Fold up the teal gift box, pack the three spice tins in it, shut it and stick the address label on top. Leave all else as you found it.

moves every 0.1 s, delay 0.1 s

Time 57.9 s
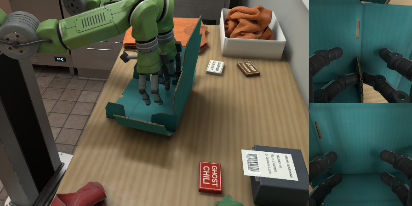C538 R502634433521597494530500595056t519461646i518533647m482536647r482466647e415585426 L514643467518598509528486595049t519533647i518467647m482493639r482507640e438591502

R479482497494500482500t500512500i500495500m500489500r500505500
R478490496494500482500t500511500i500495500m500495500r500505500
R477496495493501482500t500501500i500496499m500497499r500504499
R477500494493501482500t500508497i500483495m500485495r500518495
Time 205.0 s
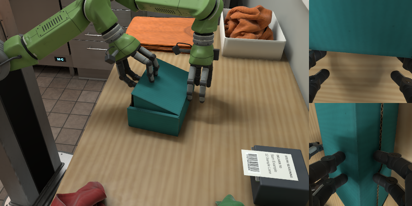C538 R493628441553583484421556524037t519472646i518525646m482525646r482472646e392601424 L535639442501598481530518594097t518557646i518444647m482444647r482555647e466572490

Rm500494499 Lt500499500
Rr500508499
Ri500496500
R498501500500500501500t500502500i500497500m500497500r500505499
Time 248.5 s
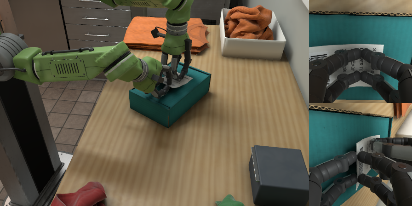C538 R507629438543564563536424553000t518489645i518504644m482503644r482488644e406596417 L517633454501600500561499579000t518507644i518494644m482495644r482506644e450572494

Rr500497500
Lt500502501i500499500m500498501r500501501
Li500498501
hold
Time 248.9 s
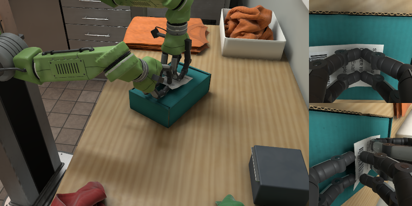C538 R507629438543564563536424553005t518486645i518507644m482506644r482485644e406596417 L517633454501600500561499579000t518507644i518494644m482494644r482506644e450572494

R499499498r500500499 Lt500501501i500501500m500501501r500499501
R499499497499499500500 Lt500499500i500503499m500502500r500497500
R498499496499497501500 Lm500503500
R498498495498497501500
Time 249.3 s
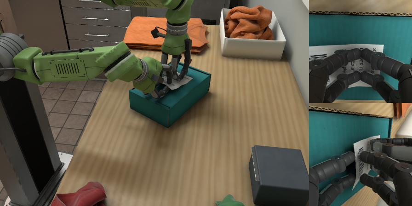C538 R506629438542565563536424554005t518486645i518507644m482506644r482485644e406596417 L517633454501600499561500579000t518507644i518494644m482494644r482506644e450572494

R497499494498496501500
R497499494498496501500t500501500r500501499
R497499493497496502500t500502500
R497498493497497502500
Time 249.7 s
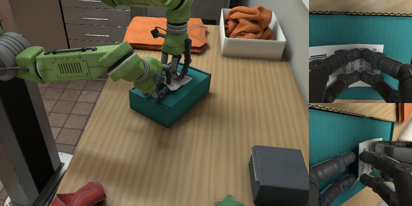C538 R506629437538567564534425557005t518486644i518507644m482506644r482486644e408595416 L517633454502600499561500579000t518507644i518494644m482494644r482506644e450572494

R497498493497496502500t500500501i500504501m500503501r500499501
R497499495497496501500t500498501i500507501m500508502r500498502
R498498496497496501500t500497501i500508501m500509502r500499502
R498498497498496501500t500497501i500506501r500499501
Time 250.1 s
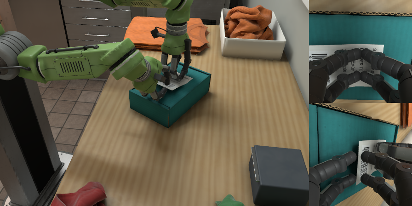C538 R504628434533570563532429562007t518487645i518510645m482509645r482485645e410594415 L517633453502600500561499579000t518507644i518494644m482494644r482506644e450572494

R499499498498497501500i500504501m500504501r500499501 Lt500500501i500502500m500502500r500498500
R500500499499499501500i500502501
hold
Li500501500m500501501
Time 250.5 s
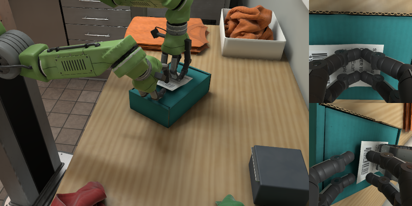C538 R503628434530572563530431565016t518484646i518516646m482515646r482484646e412593415 L517633453502600500561499579000t518507644i518494644m482494644r482506644e450572494

Lt500501501m500500501r500499501
Rm500501500 Li500500501r500500501
Li500499500m500499501
R501501500 Lt500502501r500501501
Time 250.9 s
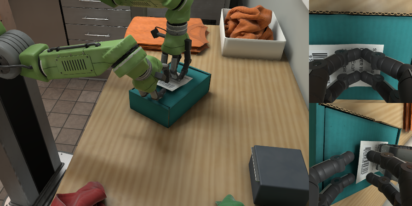C538 R503627434530572563531431565016t518484646i518516646m482516646r482484646e412593415 L517633453502600500561499579000t518507644i518494644m482494644r482506644e450572494

Li500498501m500498501
R501501500 Li500499501
Lt500501501i500501500m500500501r500499501
Lt500499500i500503499m500502500r500497500
R500500499 L497511501m500503500
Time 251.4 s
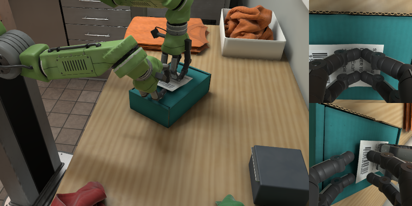C538 R504628434530572563531431565016t518484646i518516646m482516646r482484646e412593415 L517633453502600500561499579000t518507644i518494644m482494644r482506644e450572494

R496496493499502501500 L497506501
R492492487498504501500 L497500501
R490489482497505501500 L497494500
R488487479497505502500 L497488498i500502500m500501500r500498500
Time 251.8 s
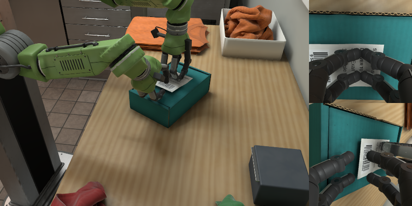C538 R503626431531573561533432565016t518484646i518516646m482516646r482484646e410593415 L516633453501600500561500579000t518507645i518494644m482494644r482507644e450572494

R487483477496505503500 L495488491t500504502i500495502m500495502r500504502
R488481476496504503500 L493493486i500495502
R493488485497502502500 L495498490r500504501
R498496494 L498499496
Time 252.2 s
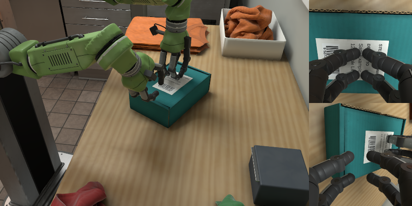C538 R498620421532577555540436566016t518484646i518516646m482516646r482484646e408591414 L515629450500600500561500579003t518510646i518491646m482491646r482509646e450570493

hold
hold
hold
R494491492498502501500 L497501498
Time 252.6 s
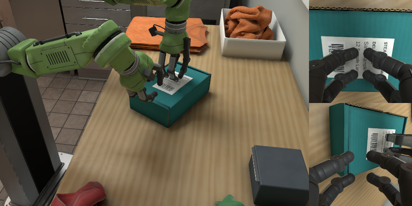C538 R498619419532578554540437567016t518484646i518516646m482516646r482484646e408590413 L515629449500600500561500579006t518511647i518489646m482489647r482511646e451570492

R490483482496504502500 L496504495
R488481478496504502500 L497507496
R491484480496503502500 L498508498
R495491488 L499508500
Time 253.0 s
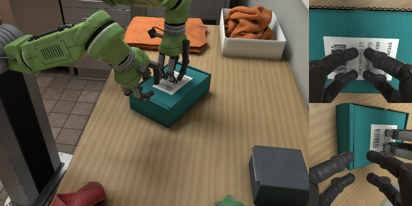C538 R495614414533580550544441567016t518484646i518516646m482516646r482484646e407588413 L514631447500600500561500579006t518511647i518489646m482489647r482511646e450570491

R498496496 L500507501
L499508502
R500500501 L499510502
L499511501m500499501
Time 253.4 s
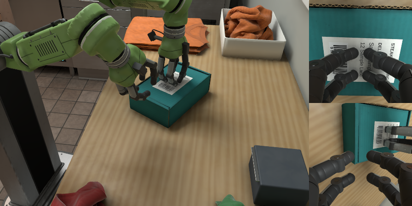C538 R494612410533582547546443568016t518484646i518516646m482516646r482484646e408586412 L514632447501600499561500579006t518511647i518489646m482489646r482511646e450571491

L499513501r500501501
hold
Lm500498502r500501502
L499507501i500499501
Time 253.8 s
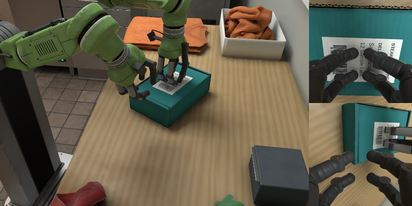C538 R493612410533582547546443568016t518484646i518516646m482516646r482484646e408586412 L514632447502600499561500579006t518511646i518489646m482489646r482511646e451571491

L499500501
L498494500
L496488498
L491488492
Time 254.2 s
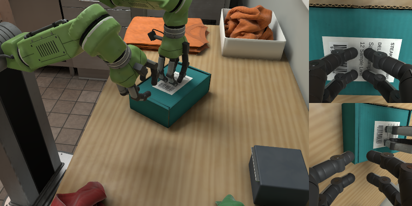C538 R494612410532582547546443568016t518484646i518516646m482516646r482484646e408586412 L514632447500600500561500579007t518512647i518488647m482488647r482511647e450571491

L486493487m500501499r500500499
L484500486
L487503487
L493506492
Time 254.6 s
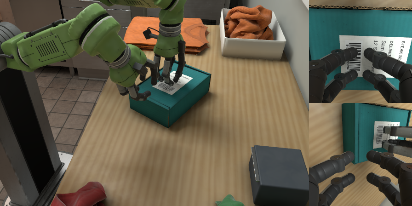C538 R494612410532582547546443568016t518484646i518516646m482516646r482484646e408586412 L510629442500600500561500579007t518512647i518488647m482489647r482511647e449569490

L497508496
L499509500
L499509501
L499507501
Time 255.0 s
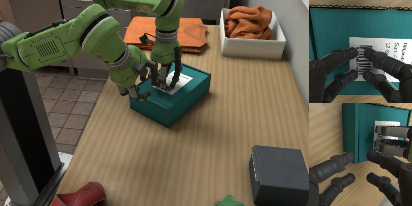C538 R494612410532582547546443568016t518484646i518516646m482516646r482484646e408586412 L508632440500600500561500579007t518512647i518488647m482489646r482511646e448570489

L498509502
L499511502m500499501
L499513502m500498501r500500501
L499514502
